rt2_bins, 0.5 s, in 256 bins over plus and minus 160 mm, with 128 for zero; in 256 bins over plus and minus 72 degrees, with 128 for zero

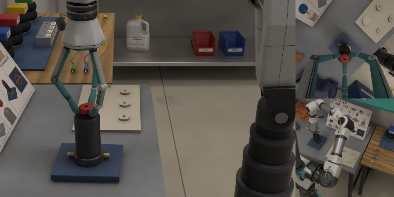R 459 236 152, 0 0 -100, -95 -32 0, 27, tips 0 -20 199, 18 10 199, -17 9 199. Base. Camera 250 1069 606, 8 -89 -45, -99 -10 2

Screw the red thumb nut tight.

0 128 128 128 128 128 27 239 128 128 128 128 128 128 128 128 128 128 128 128
